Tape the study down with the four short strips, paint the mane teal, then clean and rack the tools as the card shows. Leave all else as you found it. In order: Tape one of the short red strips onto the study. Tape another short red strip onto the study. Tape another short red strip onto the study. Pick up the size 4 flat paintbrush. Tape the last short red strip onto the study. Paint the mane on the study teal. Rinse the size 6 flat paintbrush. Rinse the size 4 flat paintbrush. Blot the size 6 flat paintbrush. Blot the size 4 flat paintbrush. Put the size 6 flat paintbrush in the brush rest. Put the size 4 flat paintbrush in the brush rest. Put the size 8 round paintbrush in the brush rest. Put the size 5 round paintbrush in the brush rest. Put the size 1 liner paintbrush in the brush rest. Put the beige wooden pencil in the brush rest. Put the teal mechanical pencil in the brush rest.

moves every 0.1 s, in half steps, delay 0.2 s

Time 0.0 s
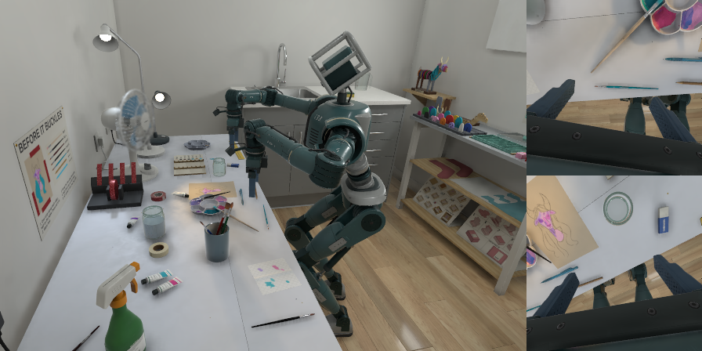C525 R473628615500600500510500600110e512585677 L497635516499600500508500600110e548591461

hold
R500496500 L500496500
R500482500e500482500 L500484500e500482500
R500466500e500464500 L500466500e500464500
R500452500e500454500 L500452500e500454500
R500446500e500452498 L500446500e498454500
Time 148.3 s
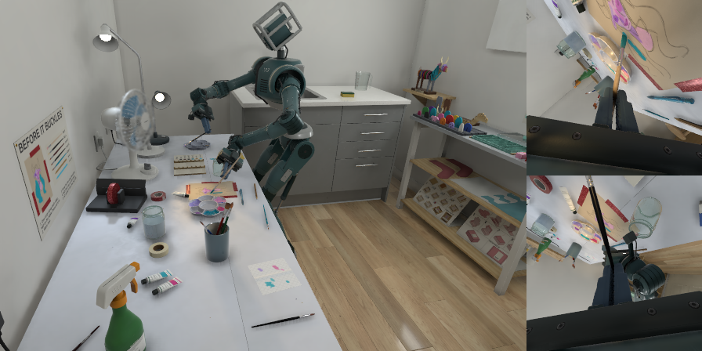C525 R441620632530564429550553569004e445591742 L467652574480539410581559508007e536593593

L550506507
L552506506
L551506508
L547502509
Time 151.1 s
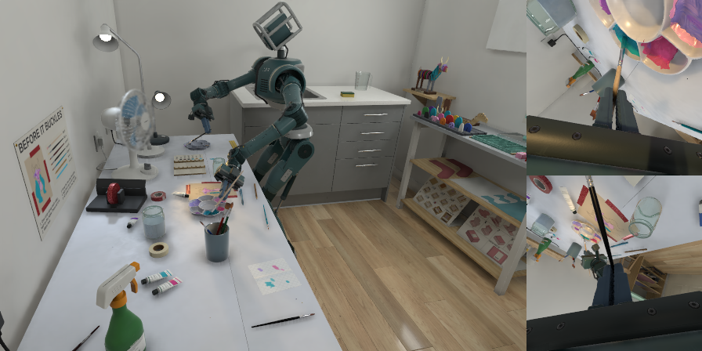C525 R441620632530564429550553569004e445591742 L468651526481540410581558508007e539586591

hold
hold
hold
L499474508
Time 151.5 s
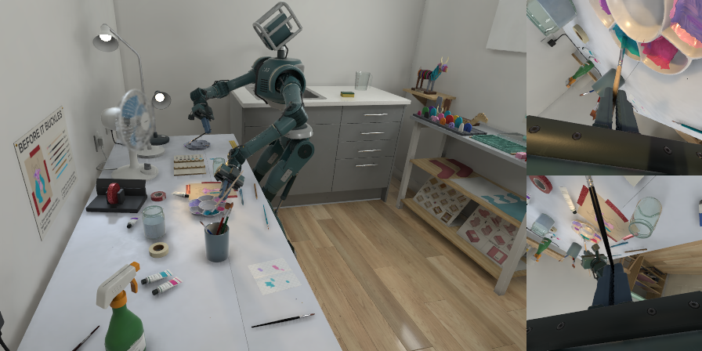C525 R441620632530564429550553569004e445591742 L468651526481540410581558508007e539586591

L498450522
L496456554
L494486588
L492504606
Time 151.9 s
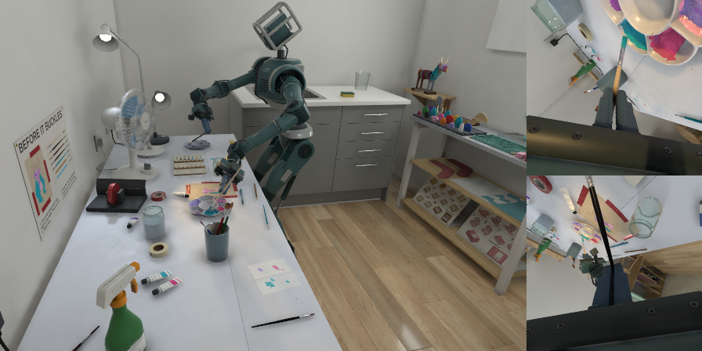C525 R441620632530564429550553569004e445591742 L468644532481540410581557508007e541582590

L494506609
L496508609
L494508609
L492506608
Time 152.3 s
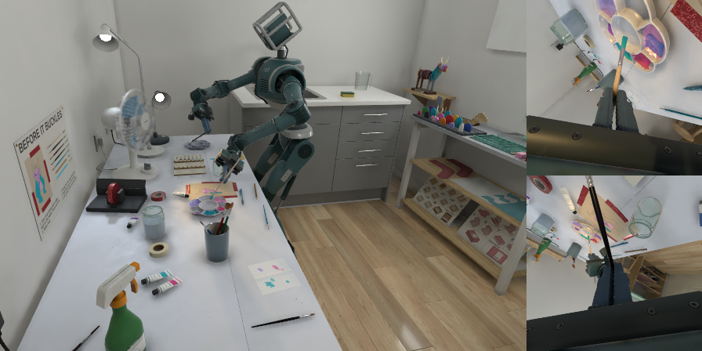C525 R441620632530564429550553569004e445591742 L467645555481540411581558508007e540584591

L495510603
L504522568498500498500
L515534527
L518532503
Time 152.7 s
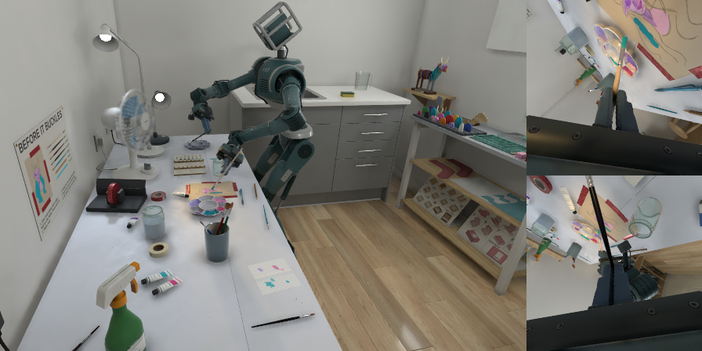C525 R441620632530564429550553569004e445591742 L466647574481540410581557508007e536592593

L518524501
L528514503
L542510506
L548506505
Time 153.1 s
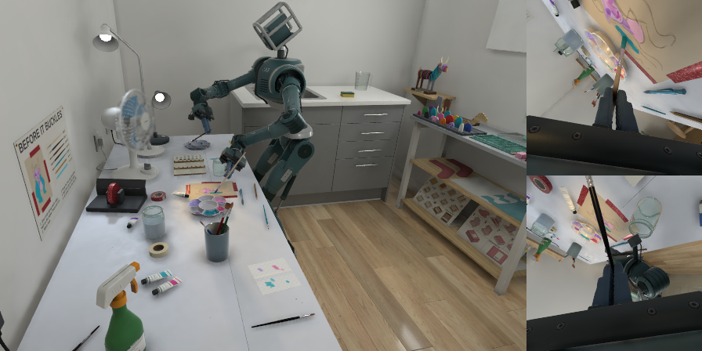C525 R441620632530564429550553569004e445591742 L470652575480539410581559507007e538592593

L548504505
L550506507
L547504509
L533492508
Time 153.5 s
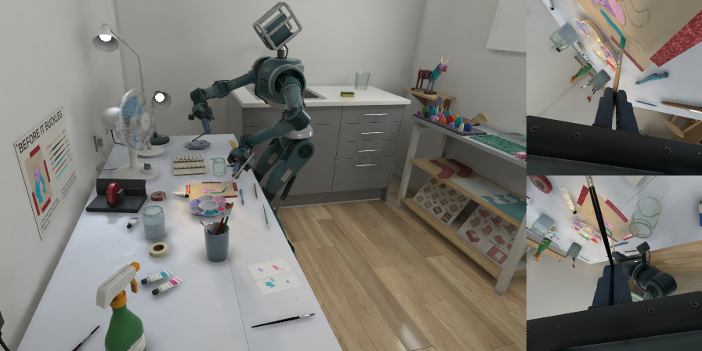C525 R441620632530564429550553569004e445591742 L479652577480539410581559507007e542588592

L513482507
L483482515
L456490528e469530504
L442496538
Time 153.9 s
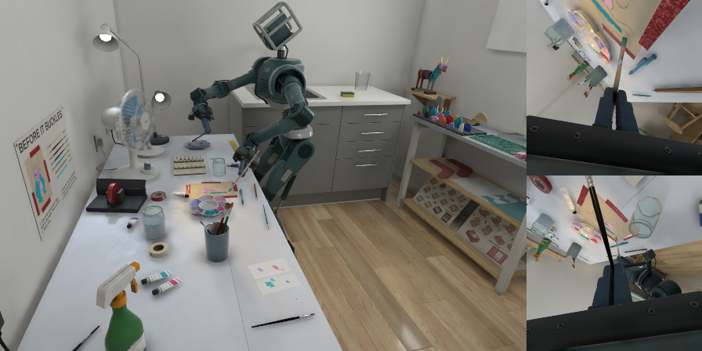C525 R441620632530564429550553569004e445591742 L482649579481540410582557508007e544586591

L444498536
L473504525
L504512511
L518520503
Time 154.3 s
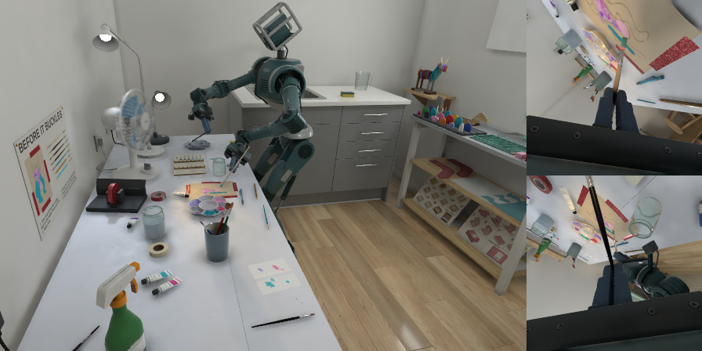C525 R441620632530564429550553569004e445591742 L472649586481540410582557508007e536594593

L518520501
L518512501
L520508502
L516494501
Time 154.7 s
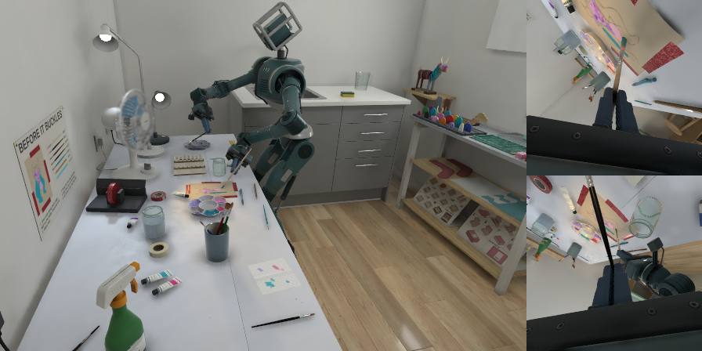C525 R441620632530564429550553569004e445591742 L475652586480539410581559507007e537594594

L511480496
L499466473
L488462447
L484472424
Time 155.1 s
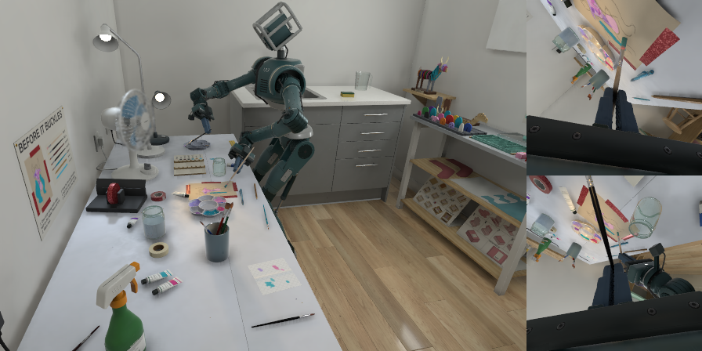C525 R441620632530564429550553569004e445591742 L477648584481540410582557508007e539590592

L484486412
L483492405500500502500
L483496405
L486498404
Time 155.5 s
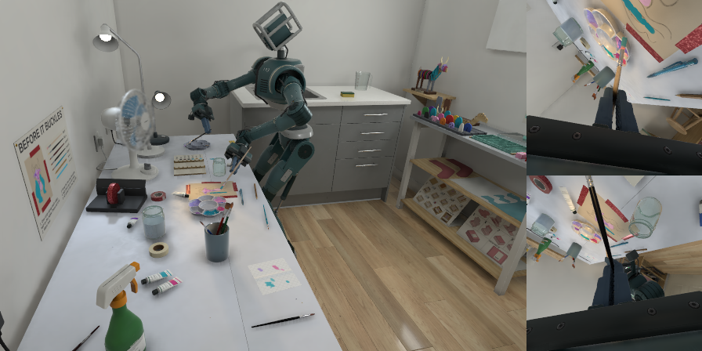C525 R441620632530564429550553569004e445591742 L474644567481540410582557508007e543582591

L486498404
L484498403
L484498403
L484498403
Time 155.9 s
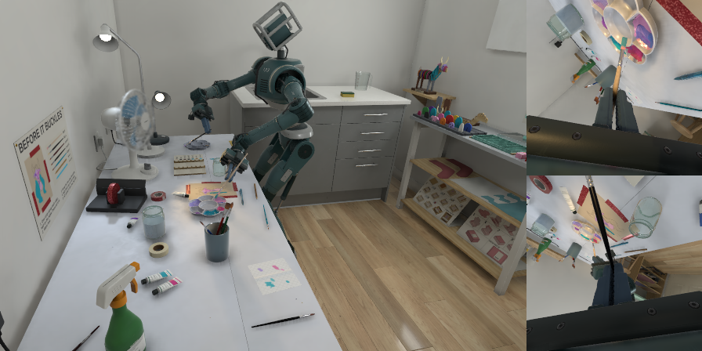C525 R441620632530564429550553569004e445591742 L471644546481540410582557508007e544580590

L486502410
L490520443
L495540481
L498542500
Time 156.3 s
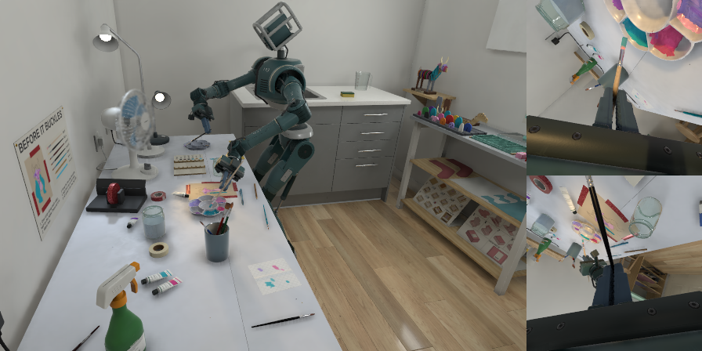C525 R441620632530564429550553569004e445591742 L468645528481540410582557508007e541583591

L500530502
L500514500
hold
L500504502502500500500
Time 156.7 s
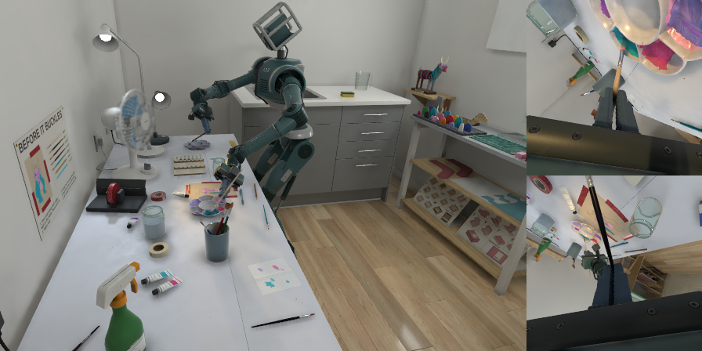C525 R441620632530564429550553569004e445591742 L468651528481539410582557508007e539587591

hold
hold
hold
L502502500
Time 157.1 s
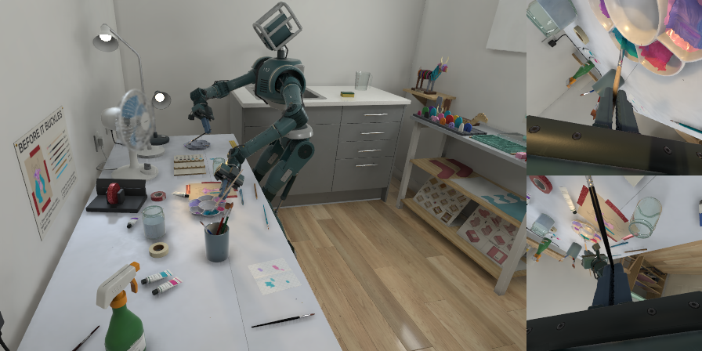C525 R441620632530564429550553569004e445591742 L468651528481539410581558508007e539587591

hold
hold
hold
hold
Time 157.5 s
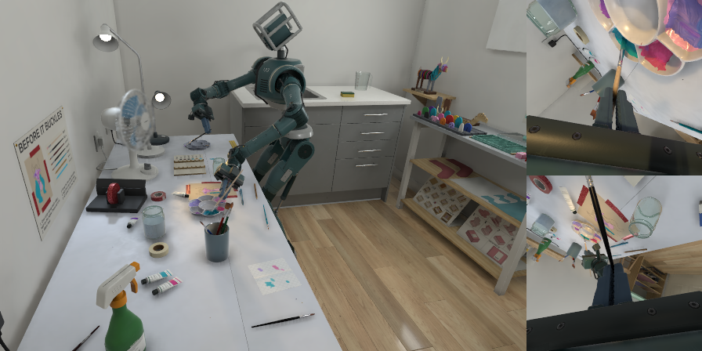C525 R441620632530564429550553569004e445591742 L468651528481540410581558508007e539587591

L500474500
L499448508
L496456544
L494488586
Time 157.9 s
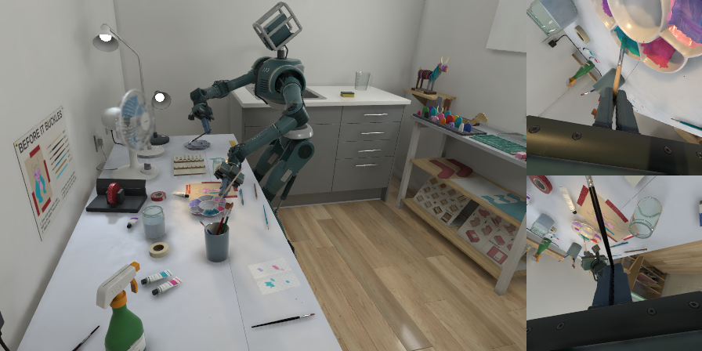C525 R441620632530564429550553569004e445591742 L468646529481540410582557508007e541583591

L492504608
L493506611e487512502
L493508613
L491506612
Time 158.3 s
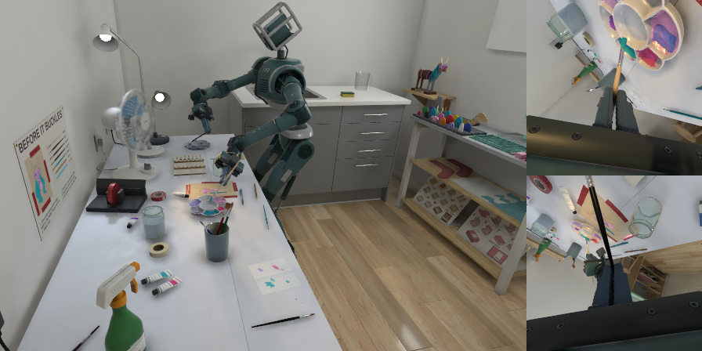C525 R441620632530564429550553569004e445591742 L467645549481540410581557508007e541583591

L493508613
L495510605
L504520568498500498500
L513532527
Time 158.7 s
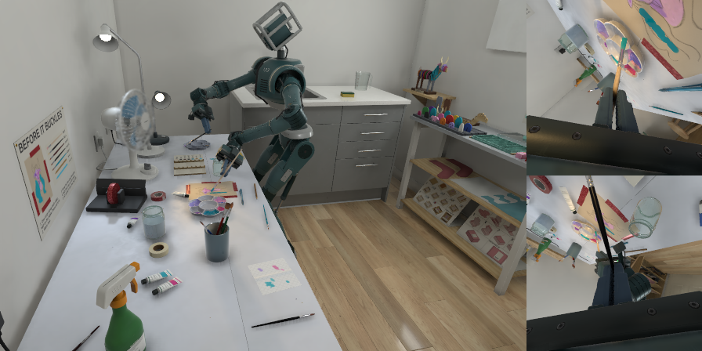C525 R441620632530564429550553569004e445591742 L465646572481540410581558508007e536590592

L518532503500500500500
L520526502
L528514503
L540508505
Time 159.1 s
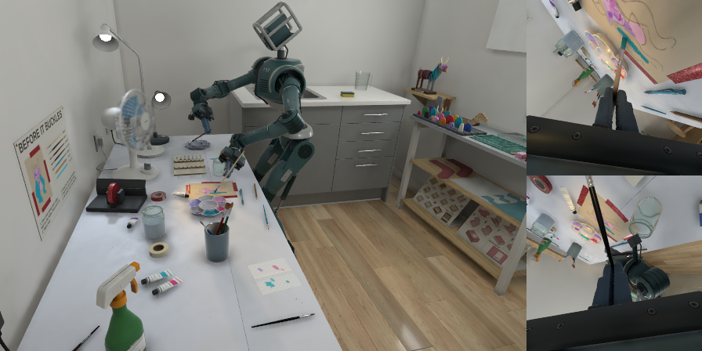C525 R441620632530564429550553569004e445591742 L468652576481539410581558508007e536593593

L548506505
L550506505
L550506507
L547504509
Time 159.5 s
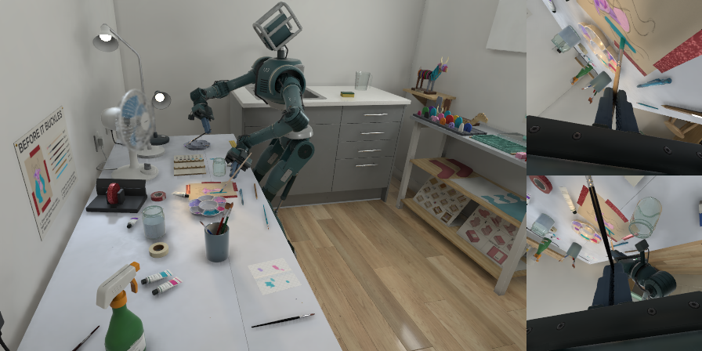C525 R441620632530564429550553569004e445591742 L477652577480539410580559507007e541589592

L533492508
L513482507
L481482517
L454490530
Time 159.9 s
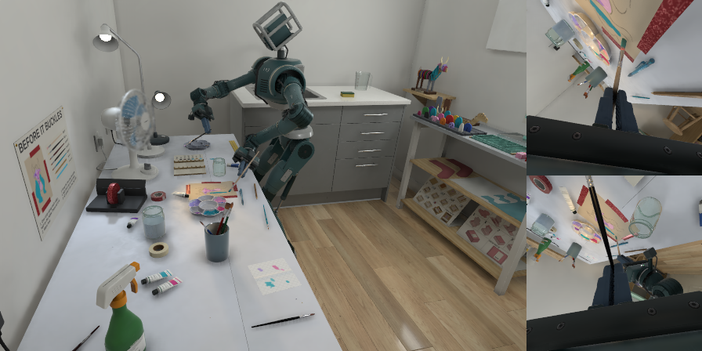C525 R441620632530564429550553569004e445591742 L483650579481540411582557508007e544585591

L442496536
L447498535
L473504523
L504512511
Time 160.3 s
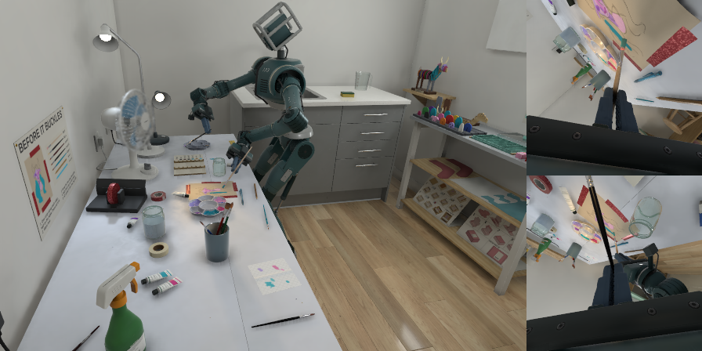C525 R441620632530564429550553569004e445591742 L473649586481540410582557509007e537594593

L518518503
L518518503
L518514501
L520506502
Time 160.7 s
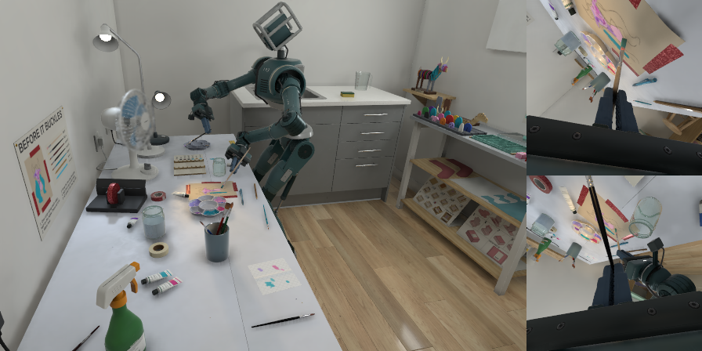C525 R441620632530564429550553569004e445591742 L474652587480540410581558508007e537596594

L516494501
L511480498
L499466473
L488460445
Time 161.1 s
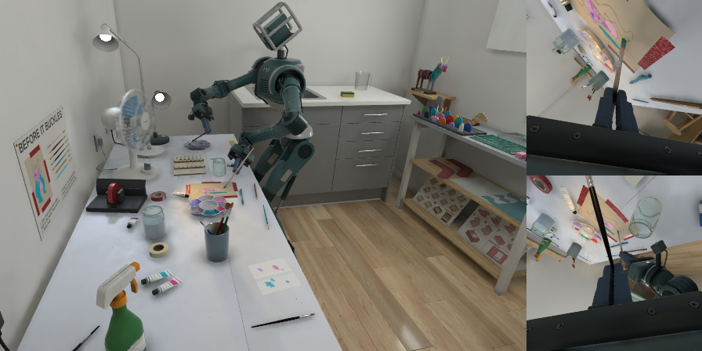C525 R441620632530564429550553569004e445591742 L477650587481540410582557508007e539594593

L484472422
L484486412
L486494404
L484496401
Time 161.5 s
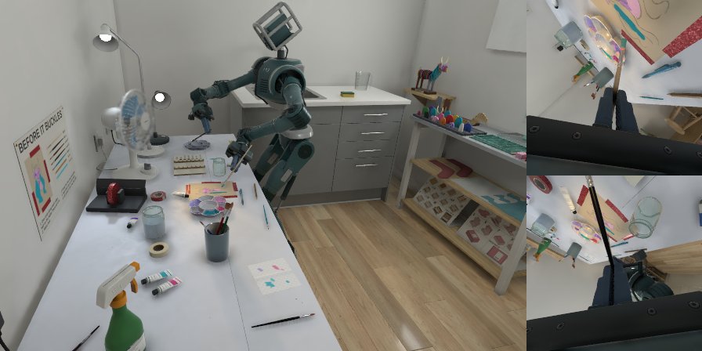C525 R441620632530564429550553569004e445591742 L475645572481540410582557509007e542585591

L484498401
L484498401
L486498402500500502500
L486498402
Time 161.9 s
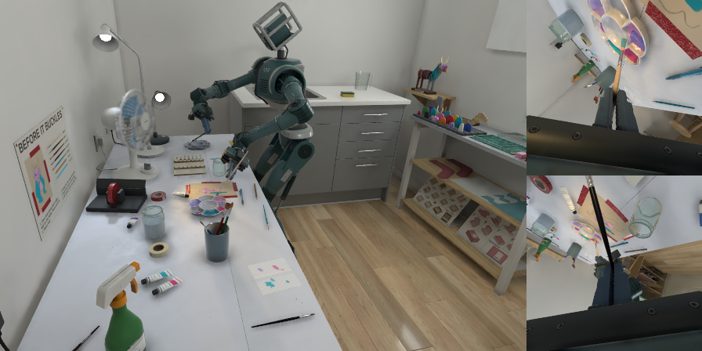C525 R441620632530564429550553569004e445591742 L471644551481540410582557508007e544581590

L484498403
L484502410e482510501
L490522443e481516503
L496538479e483520503
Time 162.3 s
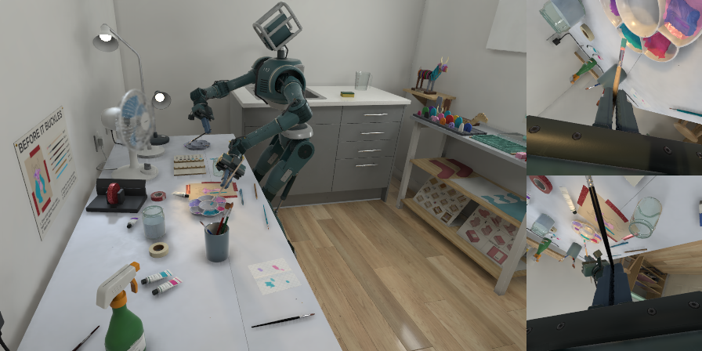C525 R441620632530564429550553569004e445591742 L469644531482540410582557509007e542582591

L500542502
L500528502
L500516502
L500506500
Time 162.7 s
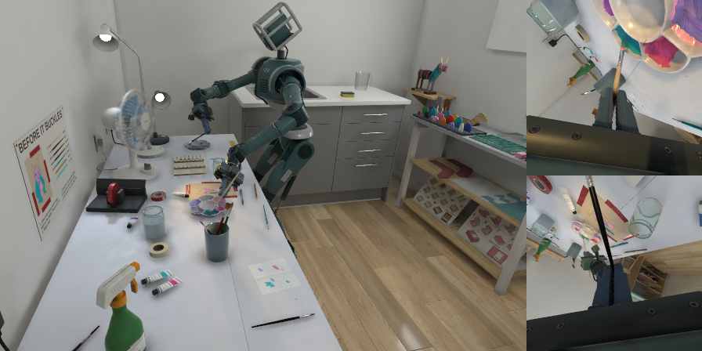C525 R441620632530564429550553569004e445591742 L468651528481540410582557508007e539586591

hold
hold
hold
hold
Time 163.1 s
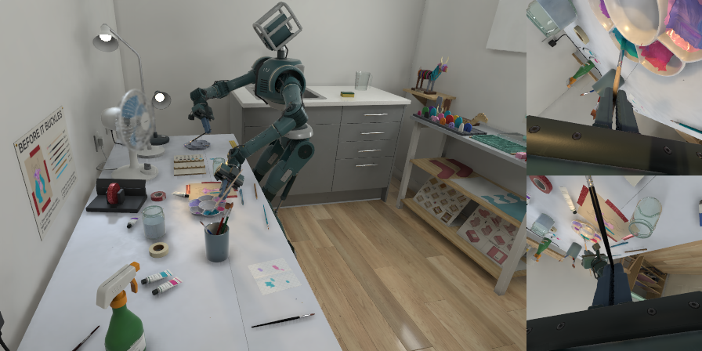C525 R441620632530564429550553569004e445591742 L468651528481539410581558508007e539586591

hold
hold
hold
hold
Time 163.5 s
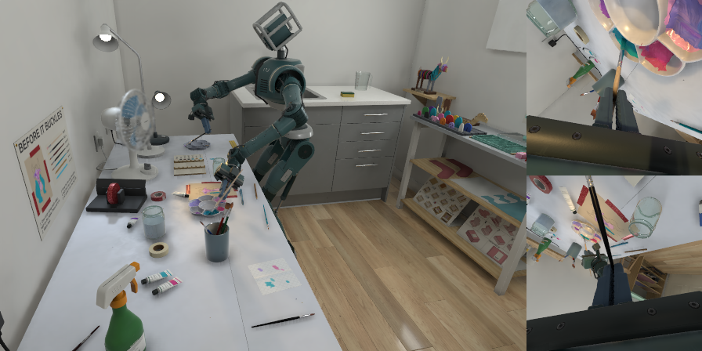C525 R441620632530564429550553569004e445591742 L468651528481539410581558508007e539586591

L502502500
hold
hold
hold
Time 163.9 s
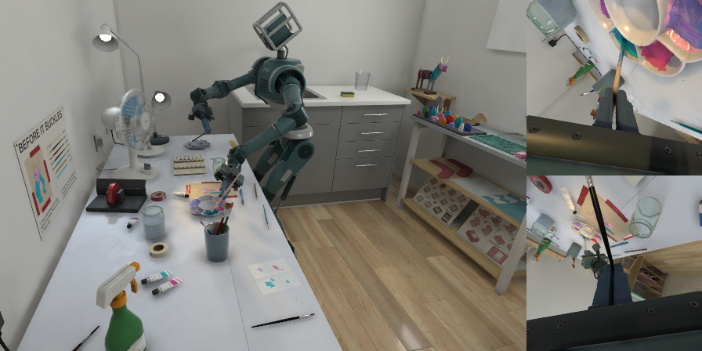C525 R441620632530564429550553569004e445591742 L468651528481539410581558508007e539586591

L500474508510496500500
L500448520518494501500
L496454552514496501500
L494486586
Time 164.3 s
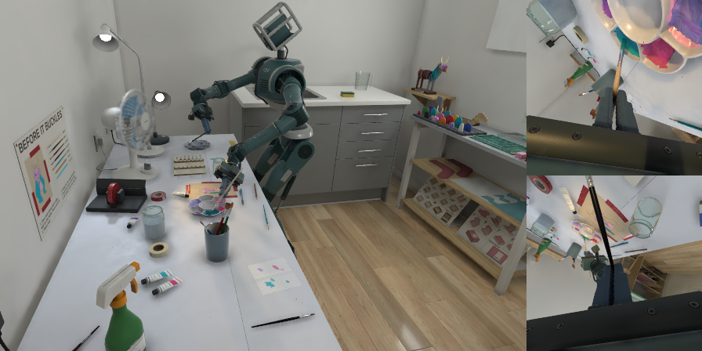C525 R441620632530564429550553569004e445591742 L468646530483545412581557514007e541582590

L493506604
L494508607
L494506609
L494506607
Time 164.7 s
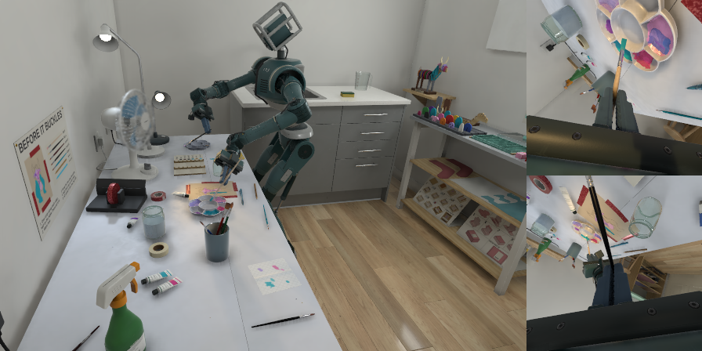C525 R441620632530564429550553569004e445591742 L467645550483547413581557515007e542582590

L492506606
L493508600
L504520566
L516532525
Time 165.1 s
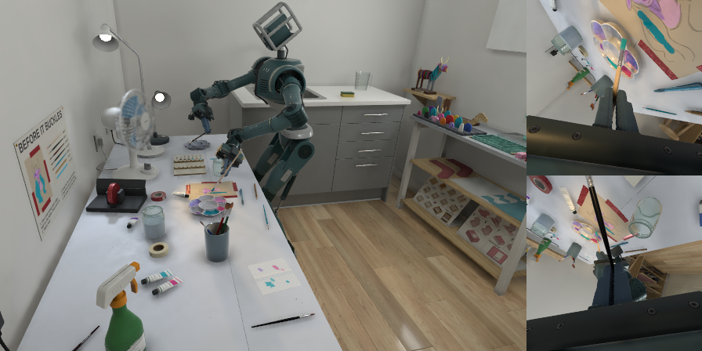C525 R441620632530564429550553569004e445591742 L466646572483547413581557515007e537589592

L518532503
L518526501
L528514505
L542508506
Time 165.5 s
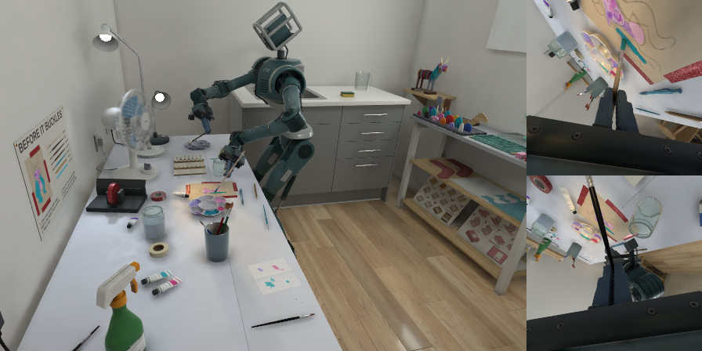C525 R441620632530564429550553569004e445591742 L469652576483546413580558515007e537591592

L548506505
L548506505
L550506507
L547502509
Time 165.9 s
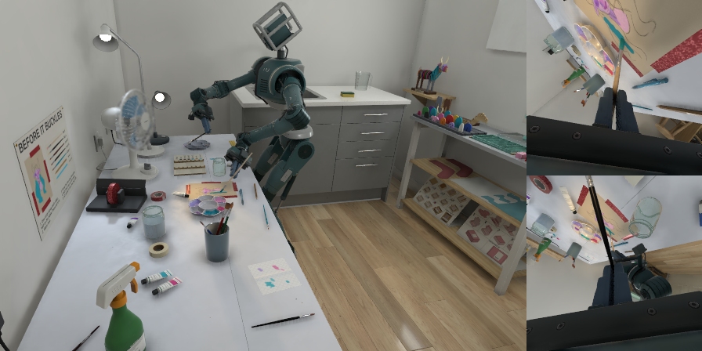C525 R441620632530564429550553569004e445591742 L477652577482546413579559515007e542587592

L533492506
L513482507
L481482515
L454490530
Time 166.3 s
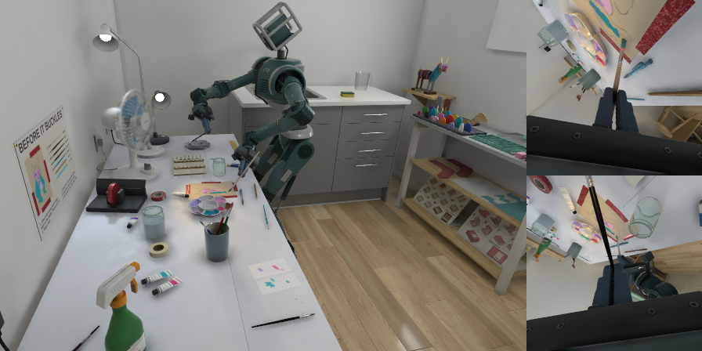C525 R441620632530564429550553569004e445591742 L484650579483547414580557515007e545583591

L442496538
L446498537
L475504524
L504512511
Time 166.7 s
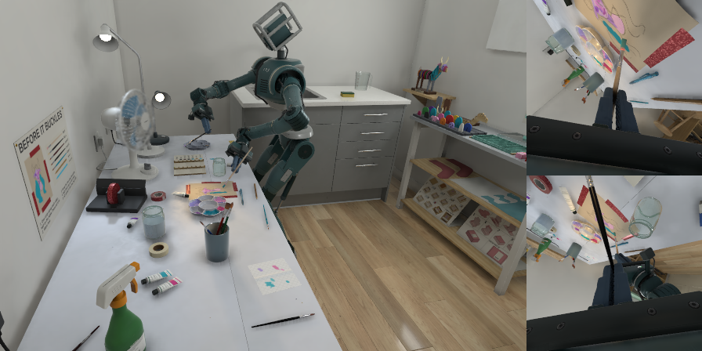C525 R441620632530564429550553569004e445591742 L473649586483547413580557516007e538592593

L518518503e500496500
L518520501
L516512501
L520508502
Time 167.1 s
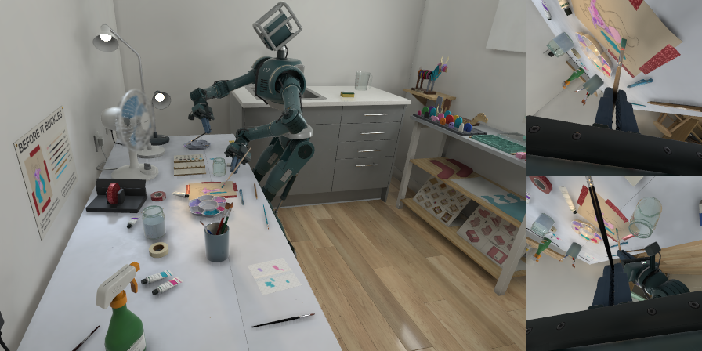C525 R441620632530564429550553569004e445591742 L475652587482546413580558515007e537593593

L518494501
L511480496
L499466473
L487462449
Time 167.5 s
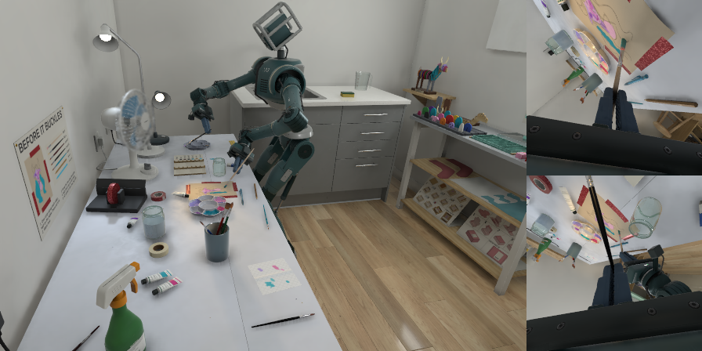C525 R441620632530564429550553569004e445591742 L478651587483547413580558515007e539591593

L483472426
L484486413
L485494406
L485498406
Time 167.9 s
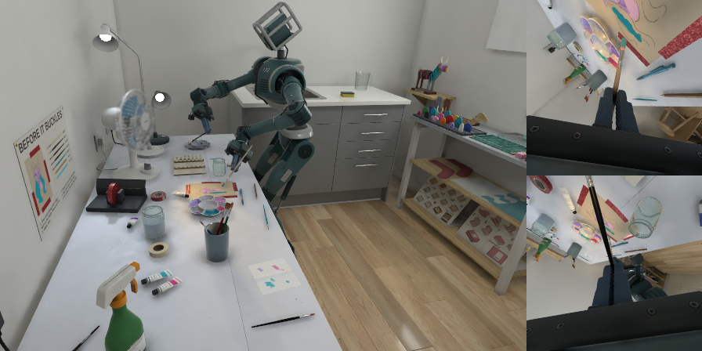C525 R441620632530564429550553569004e445591742 L475645573483547413581557516007e543582591

L483498405
L483496405
L484496403
L484498403
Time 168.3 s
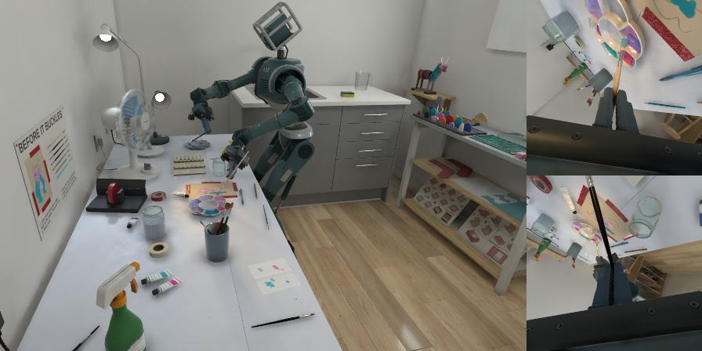C525 R441620632530564429550553569004e445591742 L472644552484547413581557516007e544579590

L483500405
L484502413
L490520445
L495540481
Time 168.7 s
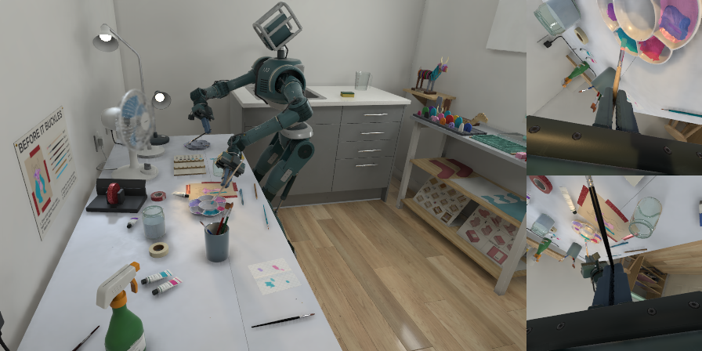C525 R441620632530564429550553569004e445591742 L469644532484547413581557515007e542581590

L500542500
L500530502
hold
L500506502
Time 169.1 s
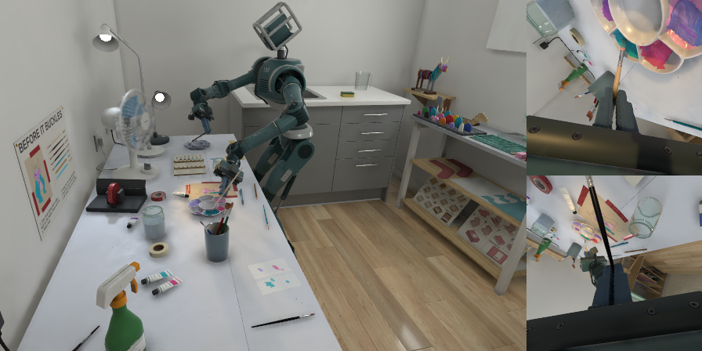C525 R441620632530564429550553569004e445591742 L468651530483547413581557515007e540585591

L500504502502500500500
hold
hold
hold
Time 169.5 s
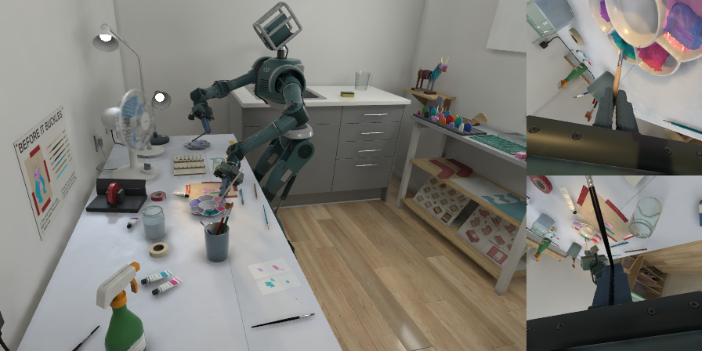C525 R441620632530564429550553569004e445591742 L468651530483546413580558515007e540585591

hold
hold
L500504502
hold
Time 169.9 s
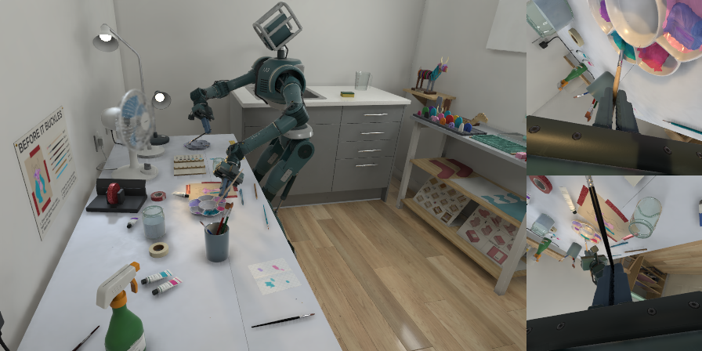C525 R441620632530564429550553569004e445591742 L468651530483546413580558515007e540585591

hold
L500474502
L500450508
L504456543
